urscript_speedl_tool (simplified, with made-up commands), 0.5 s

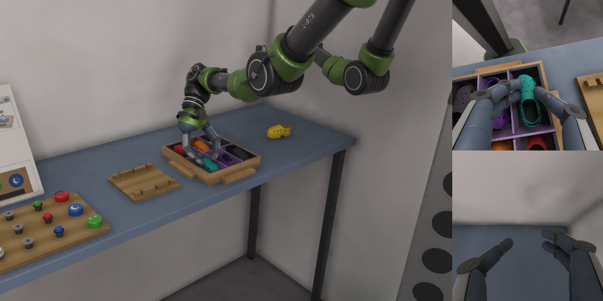R 123 462 1605, -40 74 54, 72 -12 69, 45, tips 0 -32 145, 12 30 147, -12 31 147. L -36 543 1101, 37 81 -46, -88 15 -44, 18, tips 0 18 146, 12 -17 146, -12 -19 147. Base. Camera 594, 2 42 91, 100 -4 0

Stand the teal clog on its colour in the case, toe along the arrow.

right: speedl(in_tool([0.000, 0.000, 0.000, 0.00, 0.00, 0.00]), a=5)
right: rq_move(164)
right: set_thumb([0.000, 0.000, 0.000])
right: set_index([0.000, 0.000, 0.000])
right: set_middle([0.000, 0.000, 0.000])
left: speedl(in_tool([0.011, -0.003, -0.017, 0.00, 0.00, 0.00]), a=5)
left: rq_move(196)
left: set_thumb([0.000, 0.014, 0.002])
left: set_index([0.000, -0.013, 0.000])
left: set_middle([0.000, -0.018, 0.002])
set_base([0.000, 0.000, 0.000])
